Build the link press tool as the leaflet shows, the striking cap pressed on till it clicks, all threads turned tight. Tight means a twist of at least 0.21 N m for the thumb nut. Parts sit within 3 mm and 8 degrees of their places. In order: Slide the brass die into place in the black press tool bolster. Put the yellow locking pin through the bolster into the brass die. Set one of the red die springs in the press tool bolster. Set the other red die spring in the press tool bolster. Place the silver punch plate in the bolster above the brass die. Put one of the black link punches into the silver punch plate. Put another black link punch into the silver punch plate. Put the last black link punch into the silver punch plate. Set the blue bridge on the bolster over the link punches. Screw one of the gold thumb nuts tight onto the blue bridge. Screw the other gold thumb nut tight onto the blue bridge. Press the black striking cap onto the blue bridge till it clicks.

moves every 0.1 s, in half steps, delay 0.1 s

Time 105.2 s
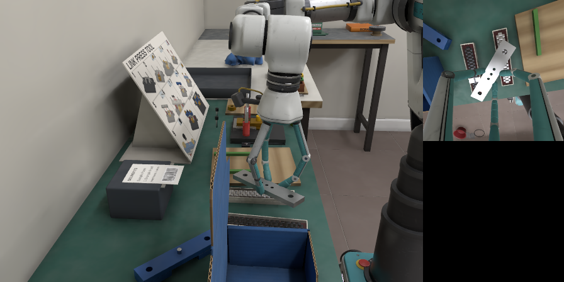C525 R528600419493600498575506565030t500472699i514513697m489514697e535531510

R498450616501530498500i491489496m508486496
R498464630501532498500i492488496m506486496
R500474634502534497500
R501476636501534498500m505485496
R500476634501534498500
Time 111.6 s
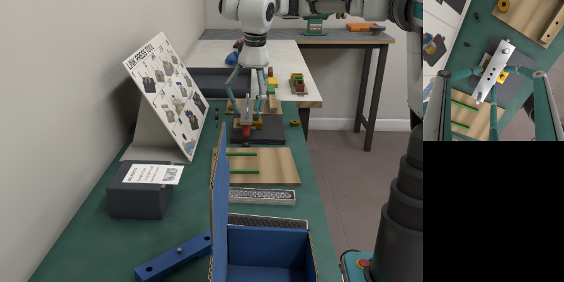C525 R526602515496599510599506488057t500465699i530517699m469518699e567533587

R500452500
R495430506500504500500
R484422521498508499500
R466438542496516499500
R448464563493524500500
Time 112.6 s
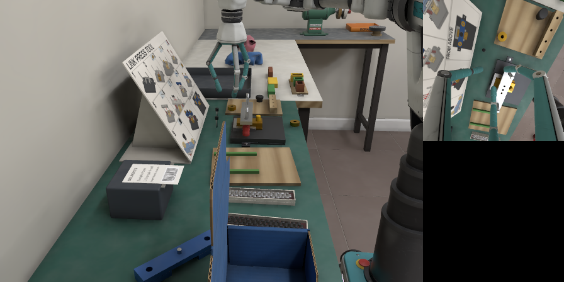C525 R508592537500600502592501460058t500465699i530517699m469518699e574529594

R459550552496520499500
R477552528
R492544511
R499528502
hold
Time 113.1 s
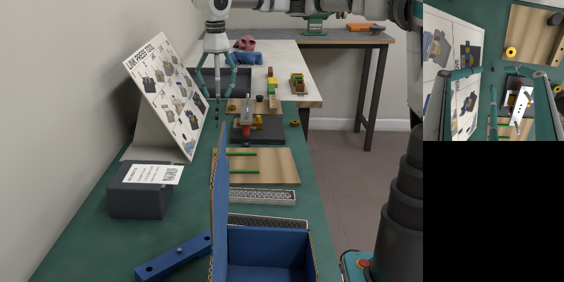C525 R503602544501600500588499452057t500465699i530517699m469518699e575534594

R502504497
hold
hold
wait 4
Rt500504500i497498500m503498500
Rt500509500i492495500m508495500
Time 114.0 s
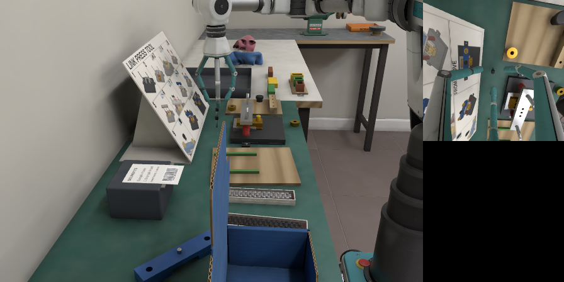C525 R503602544500600500588500453057t500465699i530517699m470518699e576534594

Rt500512500i490494500m510494500
Rt500512500i490494500m510494500
Rt500502500i498499500m503498500
Rt500507498i491495497m509495497
Rt500503500i497499500m502499500
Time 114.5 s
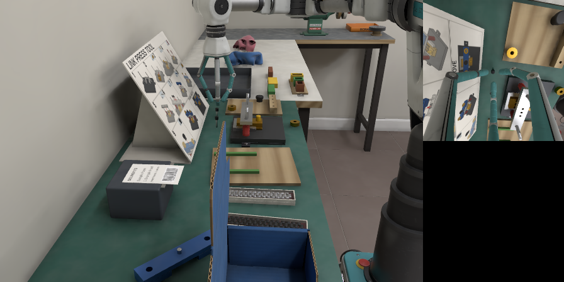C525 R503602544500600500588500453031t500478699i519511699m481511699e576534594

Rt500503499i496498499m504498499
Rt500498501i503502502m497501502
Rt500502500i498499500m502499500
Rt500509498i490494497m510494497
Rt500499500i500499500m501500500
R501500498t500497501i504502501m497502501
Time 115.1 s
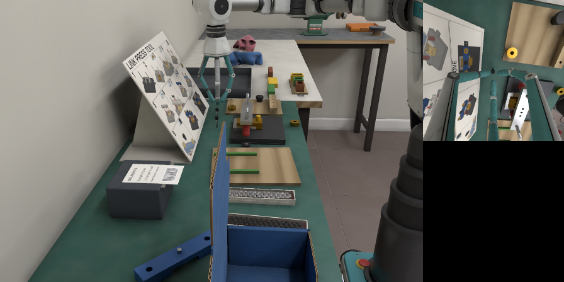C525 R503602544500600500588500453010t500488698i509505697m490505697e576534594

R501506498t500495502
R500514500
R501520498
R501524498i500500501
R501526498
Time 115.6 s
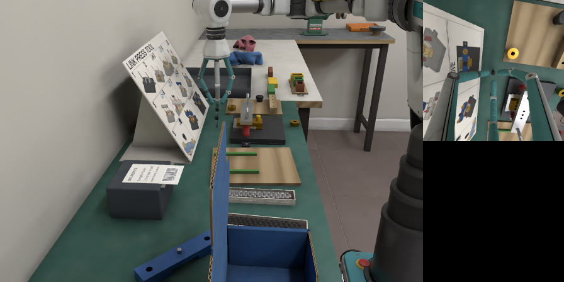C525 R502605544500600500588500453022t500482700i515509699m485509699e576535594

R500524497
R501516498
hold
R501500498
hold
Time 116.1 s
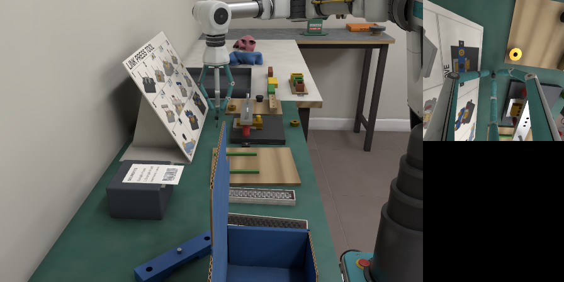C525 R502609544500600500588500453022t500482700i515509700m485509699e576537594

hold
Rt500504500i496498500m502499501
Rt500505500i495497500m503498501
Rt500506500i495497500m504498500
Rt500505500i495497500m505497500
Rt500505500i495497500m505497500
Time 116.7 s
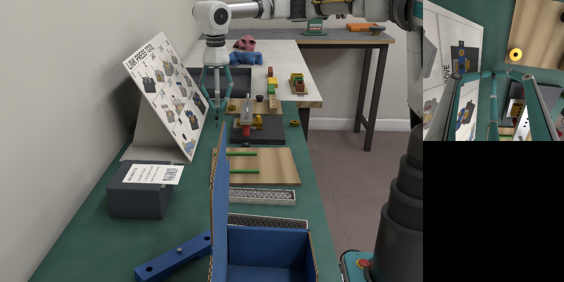C525 R502609544500600500588500453010t500489700i509505700m489506700e576537594

Rt500506500i495497500m505497500
Rt500503499i495498498m504498498
Rt500507496i490495495m509494495
Rt500510495i485491493m514491493
R502498497t500511496m515492494
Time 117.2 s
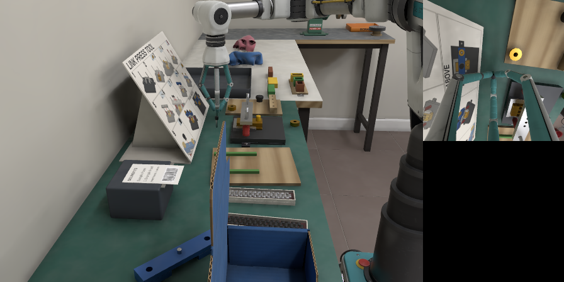C525 R502609544500600500588500453006t500491699i507504700m491505699e576537594

R502492497
R504472495
R510446490t500510497i486492494e502476504
R526422472e502466504
R545410449500502500500
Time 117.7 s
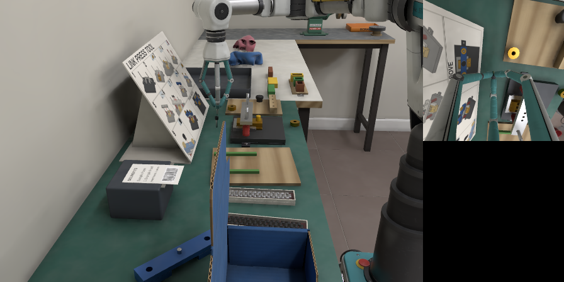C525 R504601541500600500588500453005t500491699i507504700m491506699e576533594

R565412429
R578420416
R581428411
R579438414
R565458429
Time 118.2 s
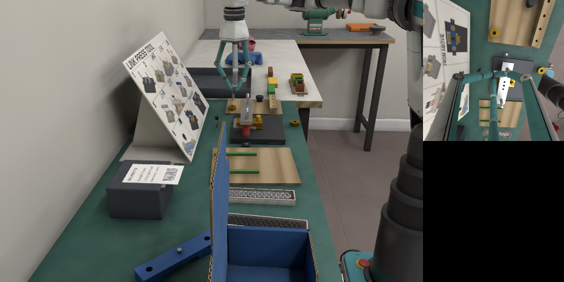C525 R518586526499600500588501452005t500491699i507504700m491506699e574528593

R548480446
R528508469
R515524484
R508524493
R502512497
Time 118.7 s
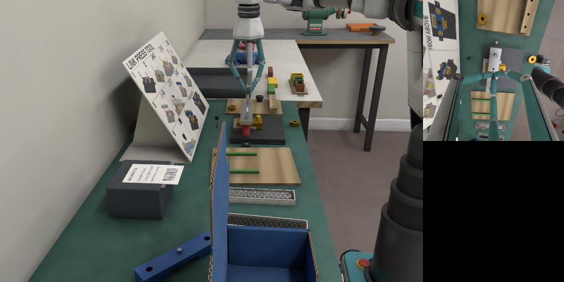C525 R525587519500600500588500452005t500491699i507504700m491506699e572528592

hold
hold
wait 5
R500504500498500499500
R500510500495500496500
R499516502
